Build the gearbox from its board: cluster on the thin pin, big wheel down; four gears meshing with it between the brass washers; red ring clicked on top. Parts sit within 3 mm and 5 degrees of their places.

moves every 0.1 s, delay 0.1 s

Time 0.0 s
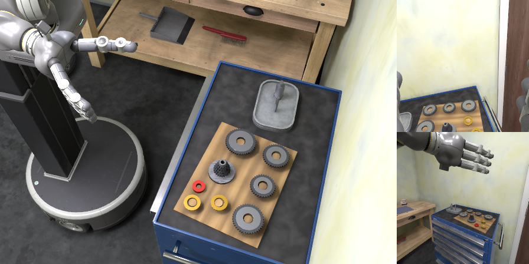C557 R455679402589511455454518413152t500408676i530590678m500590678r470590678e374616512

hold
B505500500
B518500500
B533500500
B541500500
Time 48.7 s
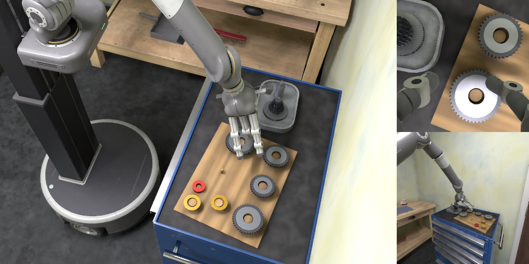C557 R546773433538592494485499401061t500457676i530622660m500541678r470625657e456643472

R469503461500514501500
R468503461500514501500
R469504461501514501500
R469506461501515502500
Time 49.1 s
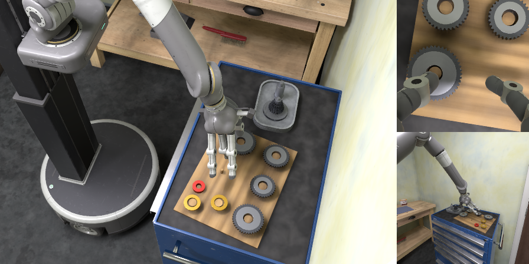C557 R532775415535593487464500407061t500457676i530622660m500541678r470625657e452642468

R469507461500515502500
R469506462500514501500
R469506462501514501500
R469508461501514501500
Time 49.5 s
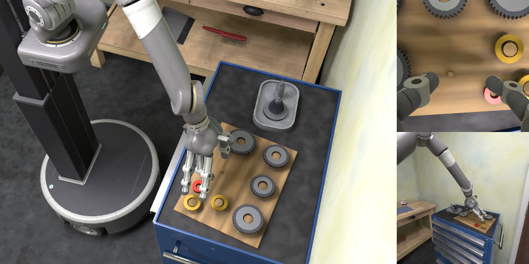C557 R517778398530593481444501417061t500457676i530622660m500541678r470625657e450643464

R470509461500514501500
R471509463500514501500e500509486
R475508469500511501500e500508487
R482507477500508501500e502507491
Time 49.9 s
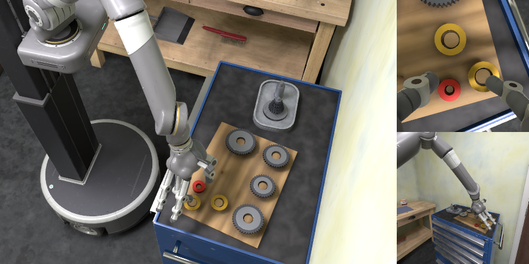C557 R504782381524594476428501431061t500457676i530622660m500541678r470625657e450646458

R490504487500505501500e502505495
R496502496
hold
hold
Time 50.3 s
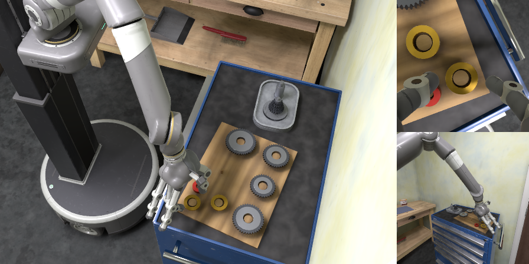C557 R500783376522594475424501435061t500457676i530622660m500541678r470625657e450648454

hold
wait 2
R501499500
hold
hold
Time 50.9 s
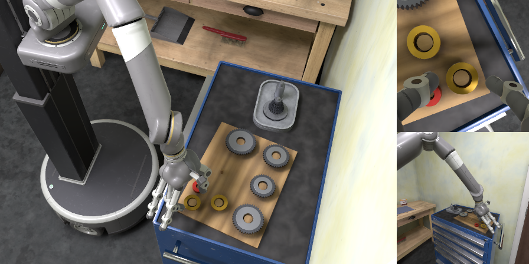C557 R500783376522594475424500435061t500457676i530622660m500541678r470625657e450648455

hold
R499509500
R499517501499501500500
R500517500
R500512501500500500500
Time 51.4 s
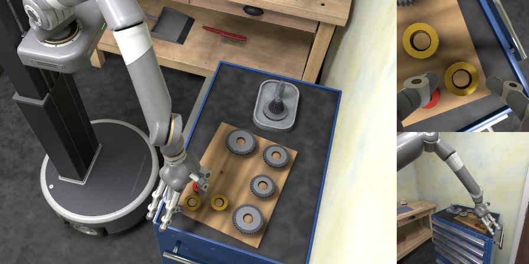C557 R500787376521594474423500436061t500457676i530622660m500541678r470625657e451650453

R499506500
hold
R500500500
hold
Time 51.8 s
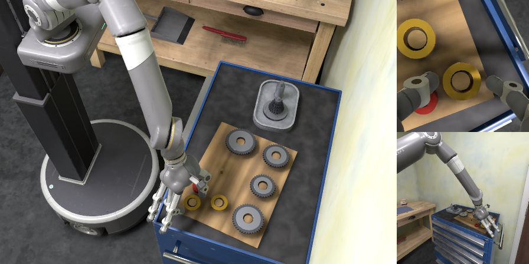C557 R500790377521594474423500436061t500457676i530622660m500541678r470625657e452652452

Rt500504500i500503497m500495500
Rt500512500m500487500
R501500499t500512500
Rt500512500m500494500
Rt500501500m500497499
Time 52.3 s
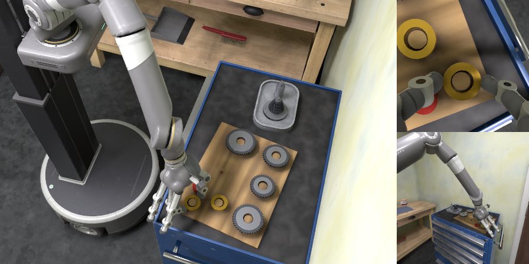C557 R500790376521594474423500436046t500464676i530621660m500533679r470625657e452652452

Rt500502499i500502499m500491497r500496503
Rt500505498i500497502m500485496r500493506
Rt500507498i500493506m500486496r500493506
R500499500t500509498i500492506m500487497r500492506
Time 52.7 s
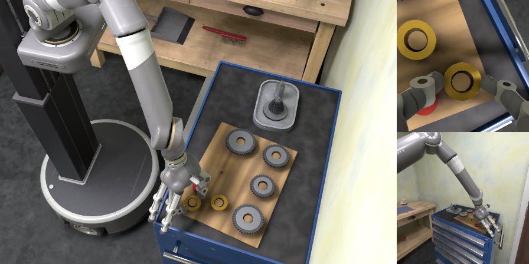C557 R500790376521594474423500436044t500464676i530621661m500532678r470621660e452652452

R500493500i500492506r500492506
R501487502i500492506r500492506
R509483513i500492505r500492505
R518481525500501500500i500493504r500492505
